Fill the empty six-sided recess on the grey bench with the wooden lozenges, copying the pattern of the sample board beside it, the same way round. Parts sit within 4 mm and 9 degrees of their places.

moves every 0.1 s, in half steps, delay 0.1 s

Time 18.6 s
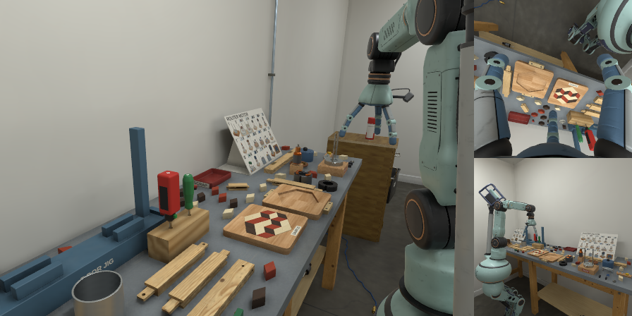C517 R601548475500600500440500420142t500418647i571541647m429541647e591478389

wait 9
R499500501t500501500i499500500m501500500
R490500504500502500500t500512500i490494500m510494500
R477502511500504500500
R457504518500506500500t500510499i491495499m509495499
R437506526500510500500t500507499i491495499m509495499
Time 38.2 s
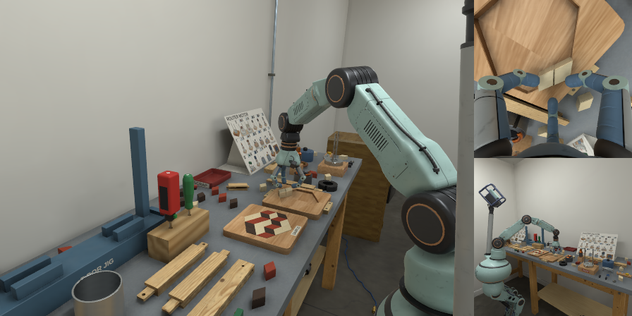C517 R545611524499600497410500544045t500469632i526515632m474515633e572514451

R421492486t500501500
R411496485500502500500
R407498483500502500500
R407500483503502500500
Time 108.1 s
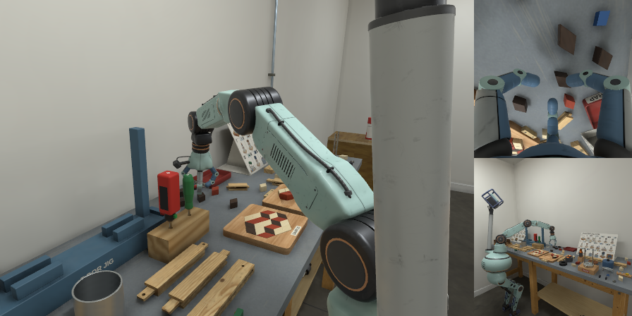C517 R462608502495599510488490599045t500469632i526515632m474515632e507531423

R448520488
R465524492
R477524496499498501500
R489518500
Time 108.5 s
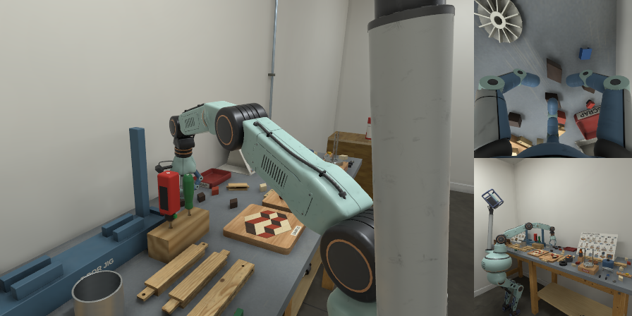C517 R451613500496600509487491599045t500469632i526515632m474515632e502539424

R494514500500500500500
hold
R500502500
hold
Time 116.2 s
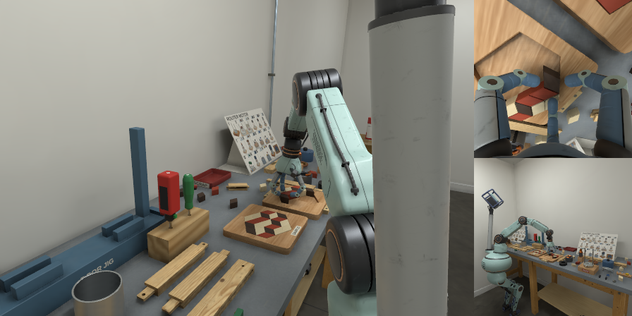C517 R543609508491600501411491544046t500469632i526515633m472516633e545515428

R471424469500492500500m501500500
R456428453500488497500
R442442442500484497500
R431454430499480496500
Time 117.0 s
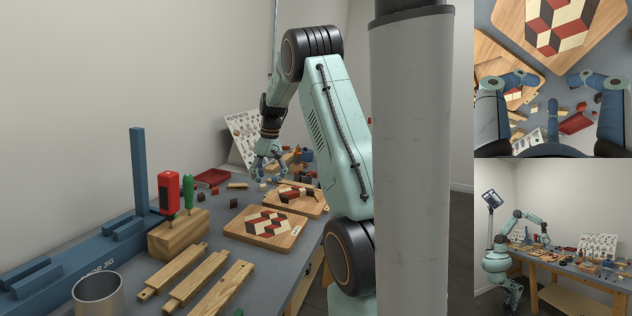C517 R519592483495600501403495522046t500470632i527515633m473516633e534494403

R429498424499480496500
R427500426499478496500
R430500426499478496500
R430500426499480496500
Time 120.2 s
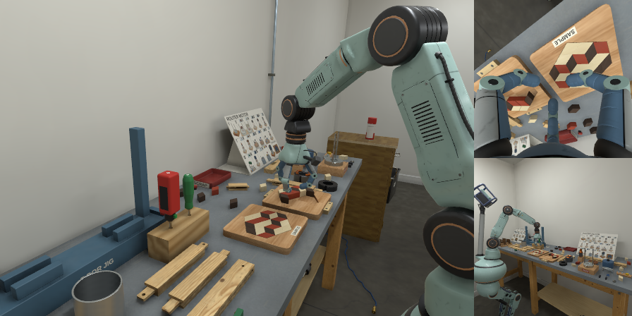C517 R545591470500600500400500498046t500470632i527515633m473516633e579488402

B497475500
B497472500
B498470500
B497467500
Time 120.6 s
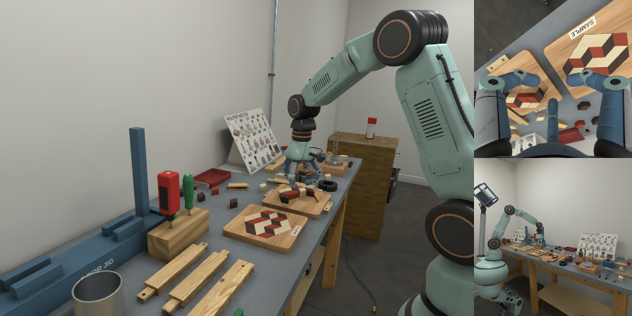C517 R551591480500600500400500498046t500470632i527515633m473516633e585488412

B497465500
B497463500
B497462500
B497463500
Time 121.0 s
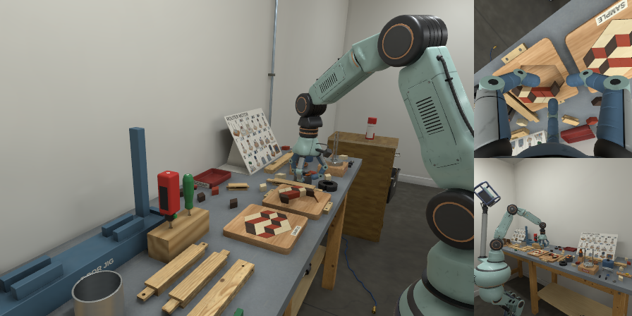C517 R560592493500600500400500498046t500470632i527515633m473516633e594488426

B497463500
B496464499
B496465499
B497467500
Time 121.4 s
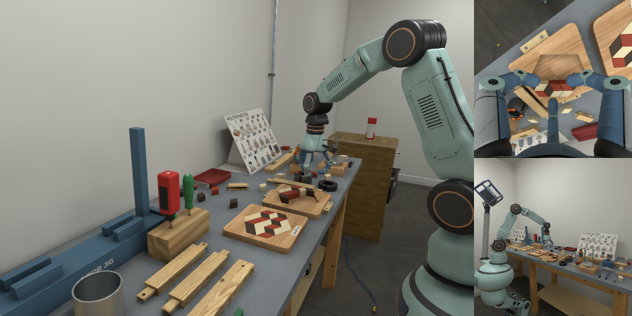C517 R569592507500600500400500498046t500470632i527515633m473516633e603488439

B498469500
B498472500
B498476500
B498479500
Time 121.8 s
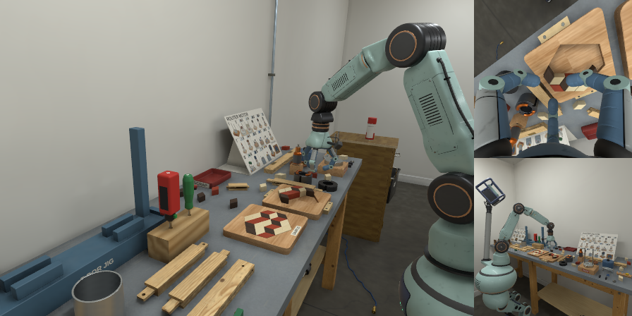C517 R575592518500600500400500498046t500470632i527515633m473516633e609488450

B498483500
B499487500
B500492500
B500496500
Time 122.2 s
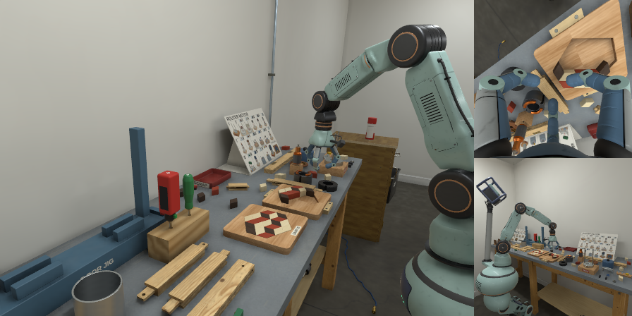C517 R578592523500600500400500498046t500470632i527515633m473516633e612488455

B502497500
B508492500
B515484501
B521477501
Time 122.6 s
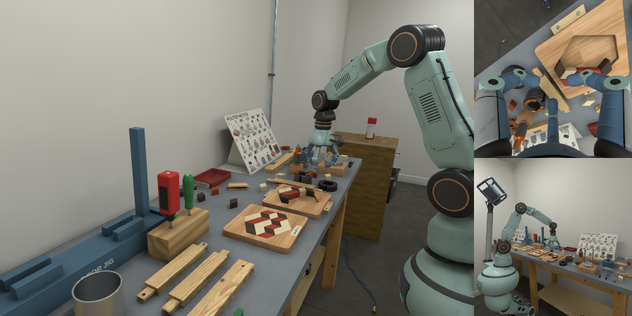C517 R576591528500600500400500498046t500470632i527515633m473516633e611488459

B525472501
B529469500
B531468501
B531467501
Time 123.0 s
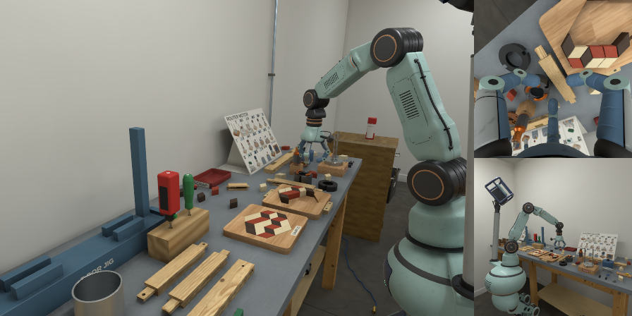C517 R571591546500600500400500498046t500470632i527515633m473516633e606488476

B530467501
B528469500
B525474501
B520479501
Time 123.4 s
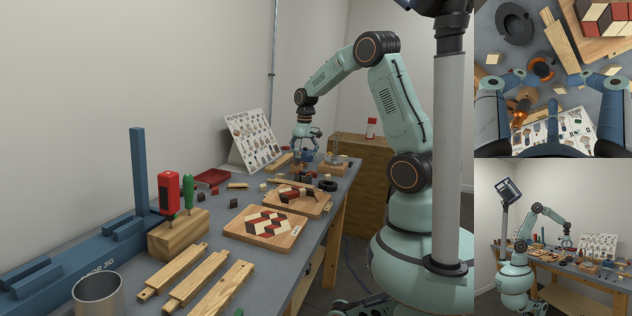C517 R567592562500600500400500497046t500470632i527515633m473516633e601488494

B514485500
B507492500
hold
hold
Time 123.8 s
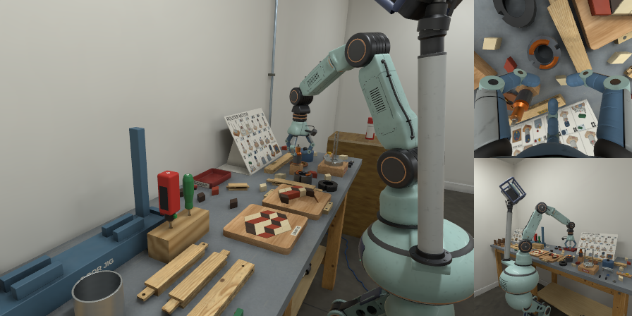C517 R565592567500600500400500497046t500470632i527515633m473516633e600488499

hold
hold
hold
R487500495500498500500
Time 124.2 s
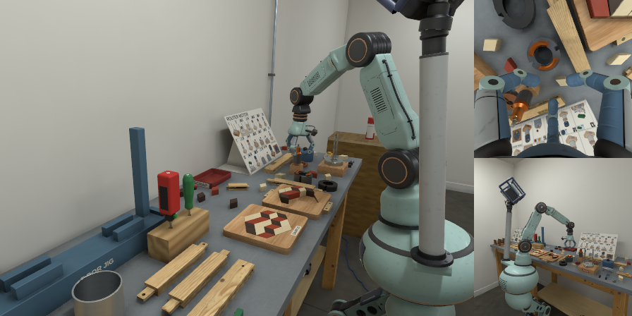C517 R565592567500600500400500497046t500470632i527515633m473516633e600488499

R473500489501496501500
R452500482500492503500
R434502474500490506500
R413504466501486507500
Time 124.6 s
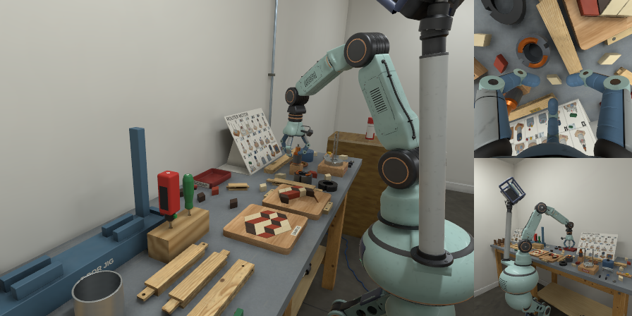C517 R555592563498600500400498492046t500470632i527515633m473516633e597488498

R399506460501484507500
R395508459501482507500
R394508460501482507500
R392512458501482507500
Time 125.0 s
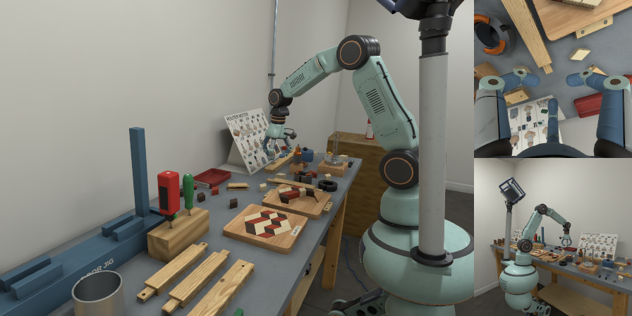C517 R533593554494600501402494479046t500470632i527515633m473516633e590491498

R394514457501484507500
R392516458503482509500
R394518460503482509500
R392520458503484509500
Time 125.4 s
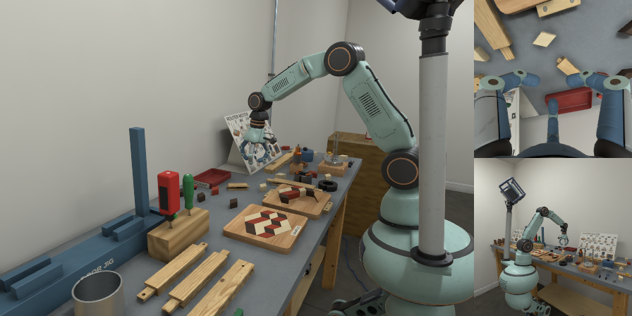C517 R507597544489599502407490465046t500470632i527515633m473516633e579497498

R392520458503484509500
R392524458503482509500
R392526458503482509500
R394528460503484509500
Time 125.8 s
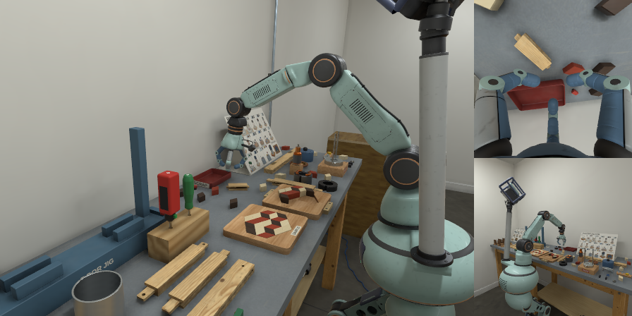C517 R486601535484599502412487454046t500470632i527515633m473516633e567507498

R394528460505484509500
R394530460505482509500
R395530459504482507500
R406522465504486507500
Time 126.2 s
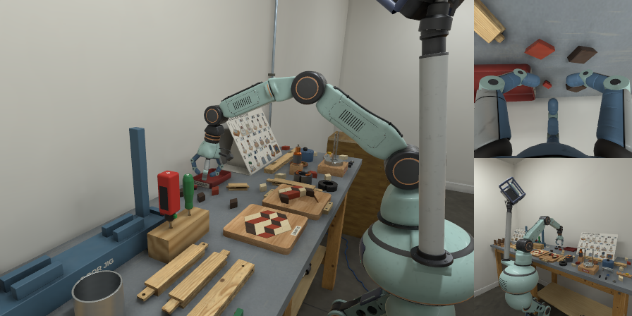C517 R463607526480598503419485443046t500470632i527515633m473516633e553522495

R420514471503488509500
R437512477501490507500
R451516483501492504500
R468520489503496503500
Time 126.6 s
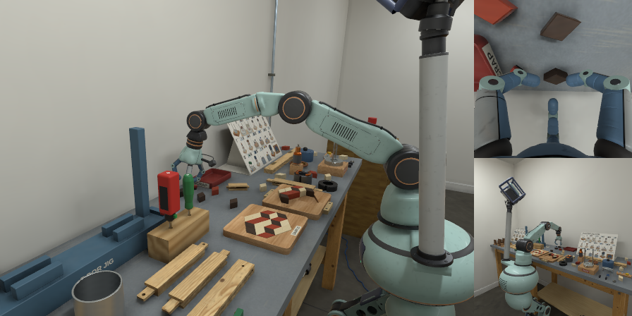C517 R448610521476597502425483437046t500470632i527515633m473516633e545536494

R482520495
R492512497
R496508498
hold
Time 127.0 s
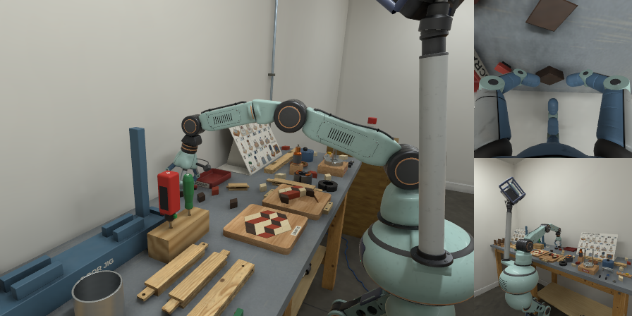C517 R446613520475597503425483436046t500470632i527515633m473516633e543540493

hold
hold
R500502506
R498508510499498501500
R498524507
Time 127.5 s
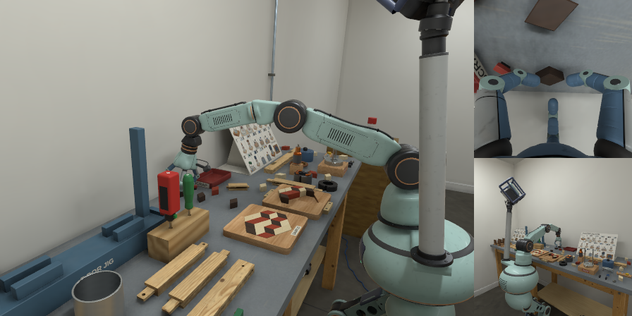C517 R446614520475597503425483436046t500470632i527515633m473516633e543541494

R500534503
R500528500
R500514500
hold
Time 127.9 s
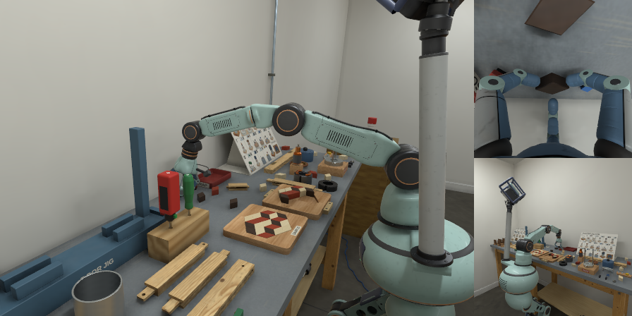C517 R445620521475597502426482436046t500470632i527515633m473516633e542543494

hold
R500500500
hold
Rt500503500i495498500m504497500
hold
Rt500506500i496497500m504497500
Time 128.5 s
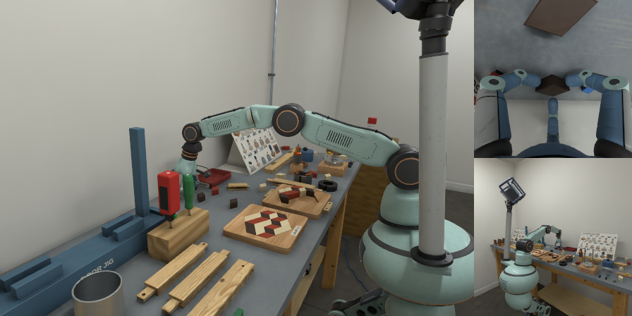C517 R445620521475597502426482436038t500472632i523514633m476513633e542543494

Rt500505500i496497500m505498500
Rt500504500i496497500m505498500
Rt500503500i495498500m505498500
Rt500499500i495498500m502499500
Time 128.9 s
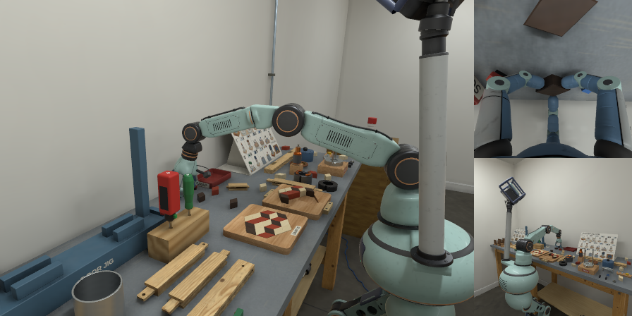C517 R445620521475597502426482436030t500477633i520511633m480512633e543543494

Rt500500499i497499498m502498498
R500500500i497498497m504498497
R500490500t500501499
R500476500500502500500m503499498
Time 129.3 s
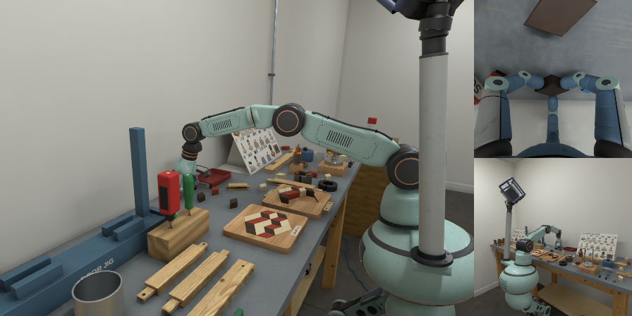C517 R445618521475597502425482436029t500476632i518510632m481511632e543542494

R507462499500506500500t500503499i497499499m503498499
R517454495500510500500
R534452493500520500500
R550460489501532499500
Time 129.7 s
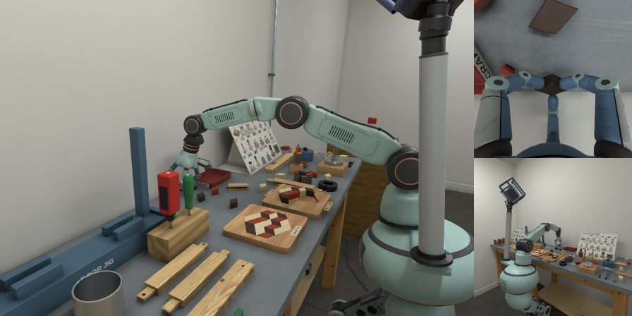C517 R449610520475597505420482443028t500477632i518510632m481511632e546532493

R568472485501544499500i498500500
R583482480500554500500
R590490479500558500500
R591496480500560497500
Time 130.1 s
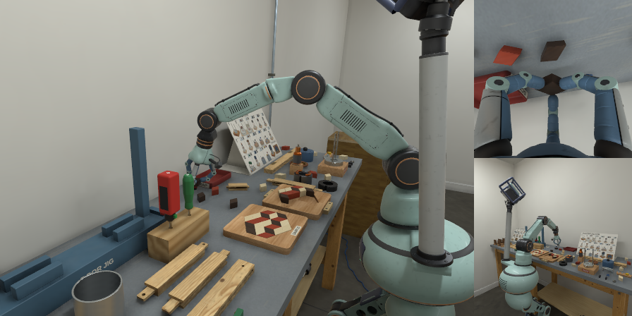C517 R466606517478596514405481477028t500477632i518510632m481511633e558512488

R591500480500558497500
R590500479499558499500
R590500479499560499500
R588500480500560497500
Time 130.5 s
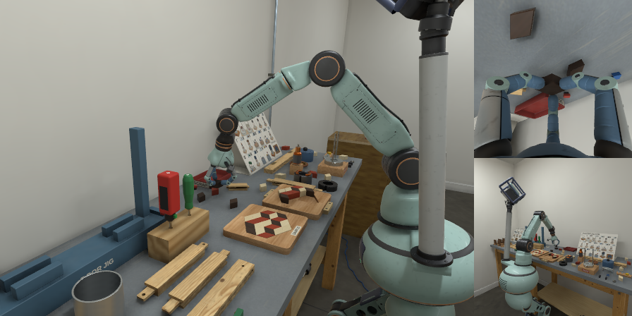C517 R486606513486597522404481520028t500477632i518510633m481511633e568501483

R587500481500558497500
R588498483500558497500
R588498483500560497500
R590500482499560499500
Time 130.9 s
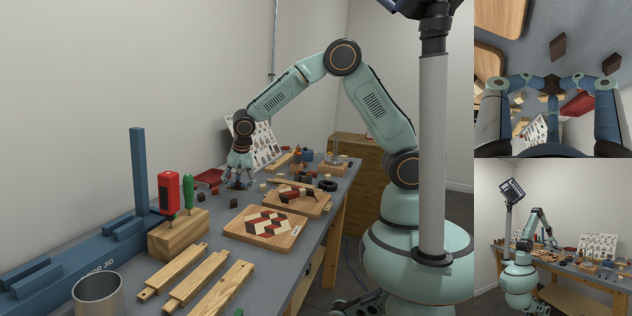C517 R506606509497597526422482559028t500477632i518510633m481511633e576494481

R588500483499558499500m503496498
R588500483500558497500
R590500482500560497500
R587500481499558499500
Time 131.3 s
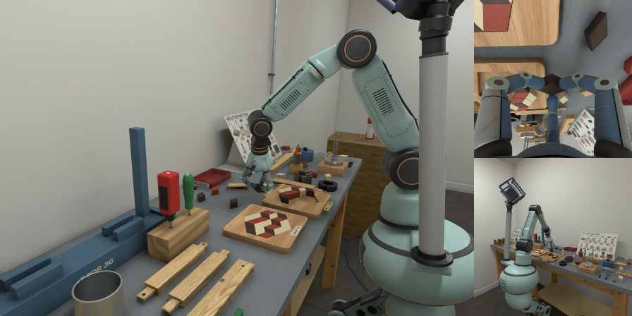C517 R526606505508597524455482587028t500477632i517510632m480511633e585488479

R578500484499552499500
R567504487500546497500
R551508490501536499500i500501500m503497499
R540510493500526500500
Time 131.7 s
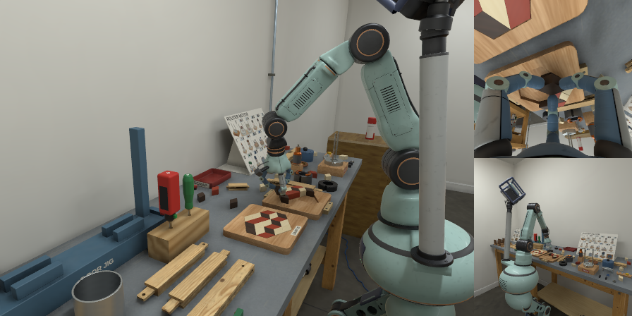C517 R541607502516597520487482597028t500477632i517510632m480511633e591485478

R526510495499516499500
R514510498499508499500m503497498
R506508497
R501506499
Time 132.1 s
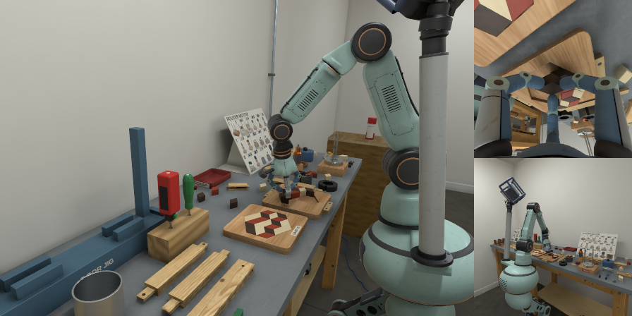C517 R545609501517597518495482598028t500477632i518510633m481511633e592485478

hold
hold
hold
R500500500499500501500
R500500500496498507500
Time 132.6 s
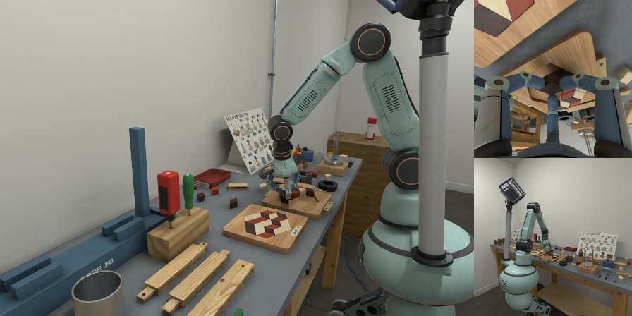C517 R545610501517597518494483598028t500477632i518510633m481511633e592485478

R500500500495498510500
R499500499494498511500
R499502499493496510500
R500502497493496510500
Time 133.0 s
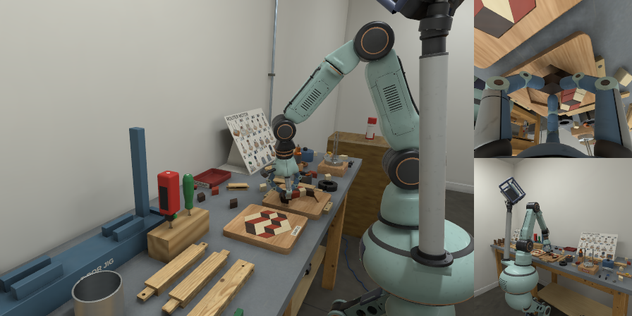C517 R544610501510598514494486599028t500477632i518510633m481511633e595484478

R499504499494498508500
R500508500
R500510500
R500512500
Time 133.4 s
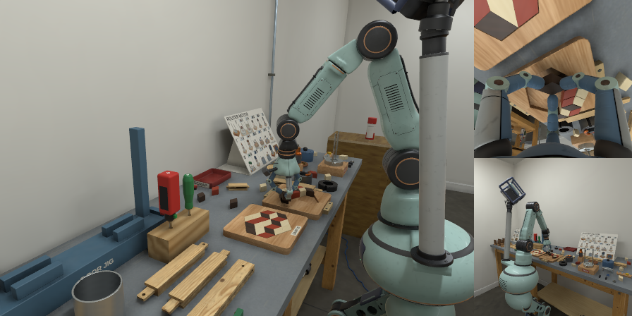C517 R544611500506599511493489599028t500477632i518510633m481511633e595484479

R500512500
R500510500
R500510500
R500512500
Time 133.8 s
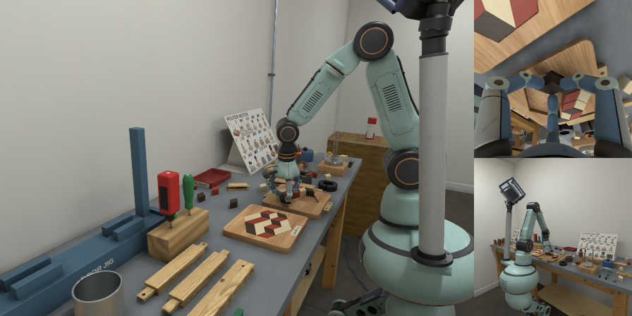C517 R544613500506599511493489599028t500477632i518510633m481511633e593485479

R499512501500502500500
R500510503500504500500
hold
hold
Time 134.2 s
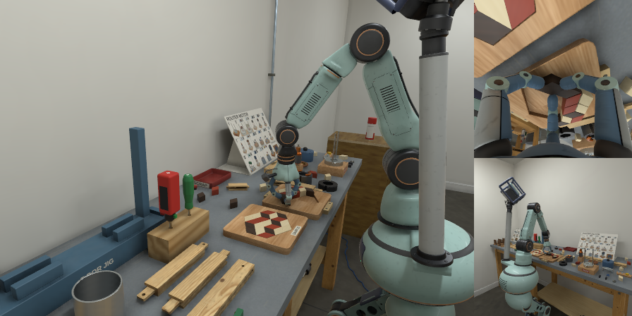C517 R544616501506599511494489599028t500477632i518510633m481511633e592485480

R500500500i499499500m502498498
R500502500t500501499m501499499
Rt500499500i501500500m499500500
R500500500t500497500i502502499m498501500
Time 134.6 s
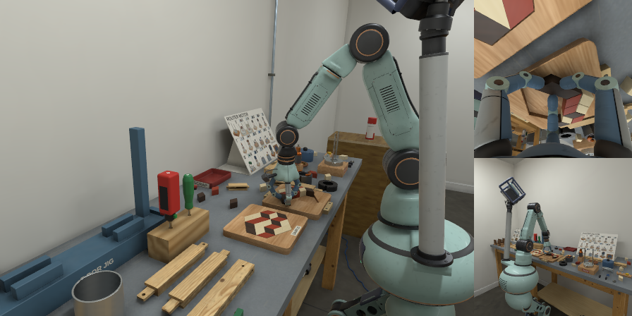C517 R544616501506599511494489599028t500477632i518510633m481511632e592485480

R500492500t500495501i504503500m496503501
R499484501t500494500i508505500m492505500
R495482510499500501500m494504500
R492484521
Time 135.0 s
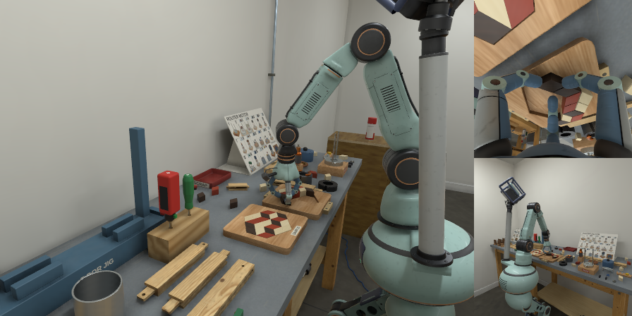C517 R544614501506599511494489599041t500471633i524514633m475514633e593485480

R485486539499500501500
R476488556496500501500
R471494571494498503500
R466498584493498504500
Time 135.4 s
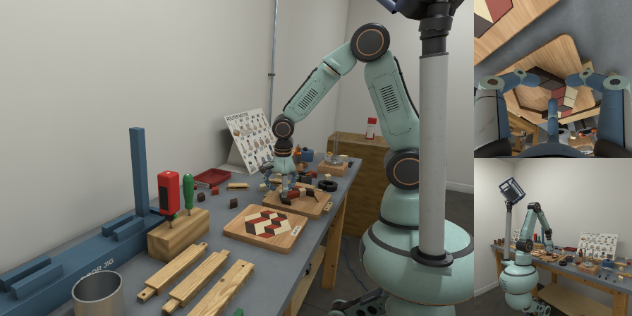C517 R539611513504600508494493600046t500470632i526515633m473516633e591486483

R465498588493498504500
R466500587496498504500
R469504578496500504500
R474508566497500503500
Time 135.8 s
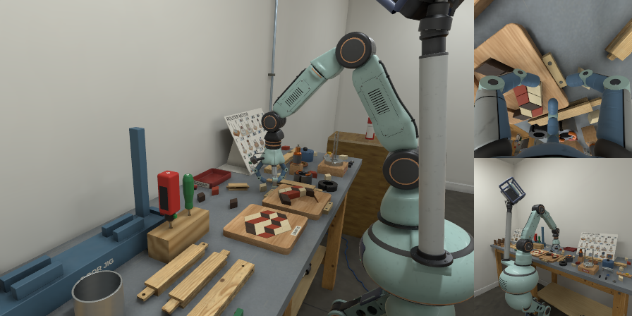C517 R532611529502600503493497600046t500470632i527515633m473516633e585492493

R479514553497498503500
R485518539
R491518525
R494518514
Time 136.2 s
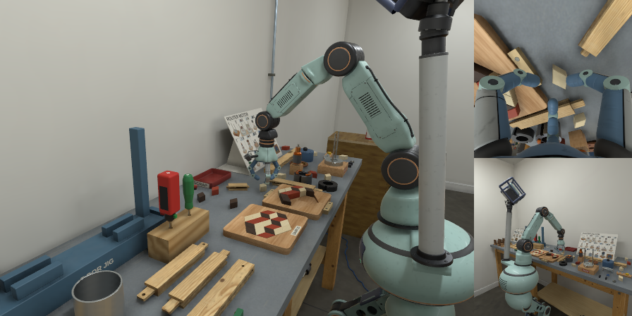C517 R528614540500600500492500600046t500470632i527515633m473516633e580497499

R498514507
R500508503
R500504500499500501500
hold
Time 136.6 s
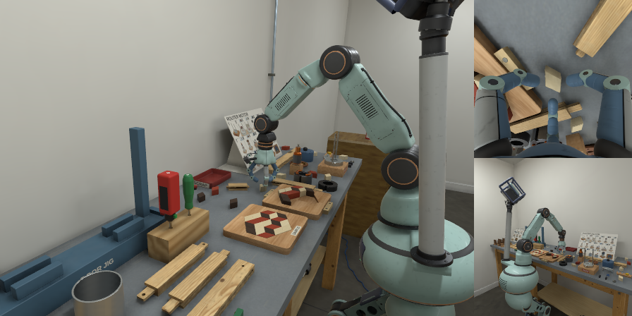C517 R528616541500600500492500600046t500470632i527515633m473516633e579498500

hold
hold
R500510500t500503500i496497500m504497500
R501518501501502499500
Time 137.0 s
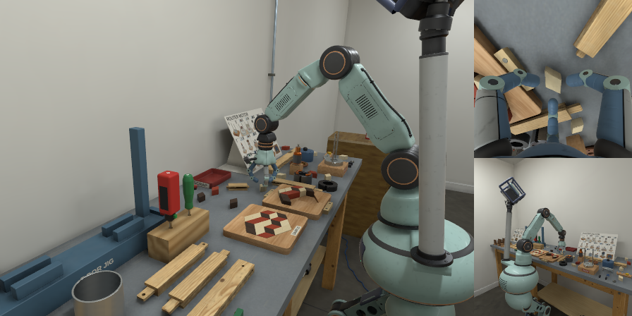C517 R528617541500600500492500600045t500470632i526515633m473515633e579498500

R501514501t500506501i495498500m505497500
R500506500i495498500m505498500
Rt500504500i495498500m505498500
Rt500503500i496497500m505498500
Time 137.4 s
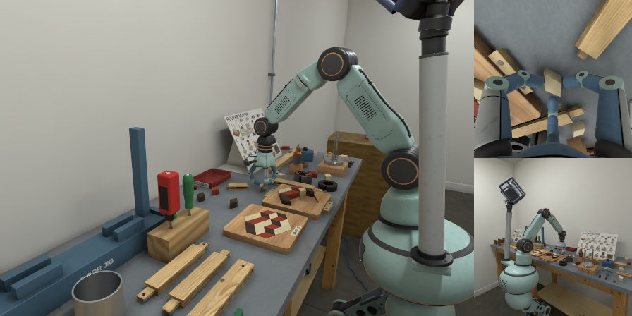C517 R528619541500600501493499600032t500476633i521512633m479512633e578499501

Rt500503500i496497500m504497500
Rt500499500i500499500m501499500
Rt500501498i497498497m503498497
Rm503499497
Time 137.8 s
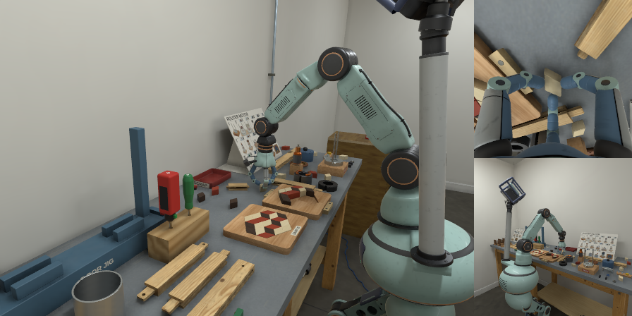C517 R528619541500600501493499600028t500477633i519511633m481510633e578499501

Ri497499498
R500498500m502500499
R500490500
R500478500
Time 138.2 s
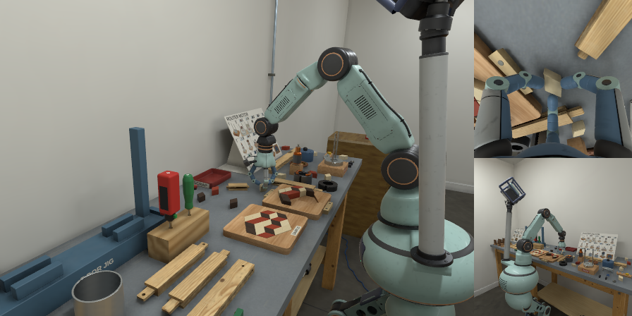C517 R528619541500600501493500600028t500477632i519511632m482510632e579499500

R503466494
R510458488
R521460472
R530466458
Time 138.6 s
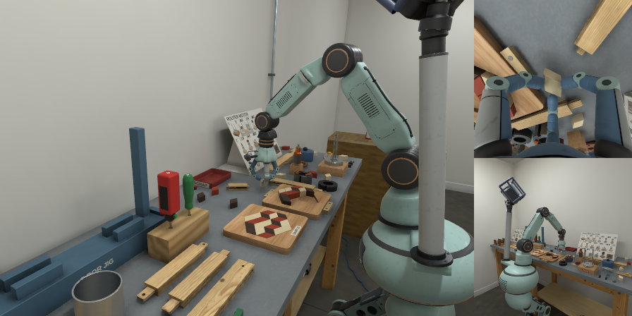C517 R529611539500600501493499600028t500477632i519511632m482510632e584494496

R540476443500502500500
R549484432
R553492428500502500500
R553498428
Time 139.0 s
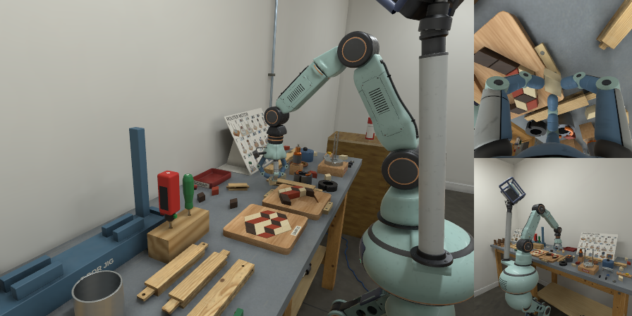C517 R539607526500600501494499600028t500477632i519511632m482510632e593486487

R549500435497502500500
R540502446
R531506457500502500500
R522508468
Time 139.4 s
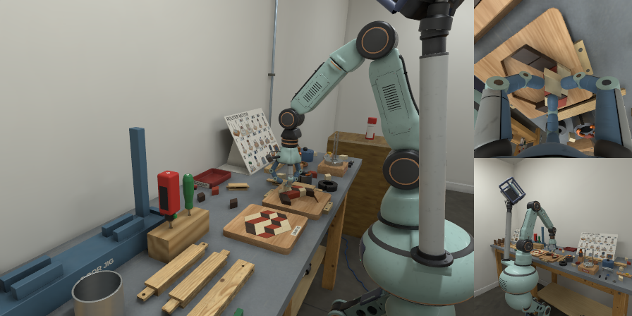C517 R549607513499600501496499600028t500477632i519511632m482510632e601482481

R515508481
R510510488
R504508493
R500504497
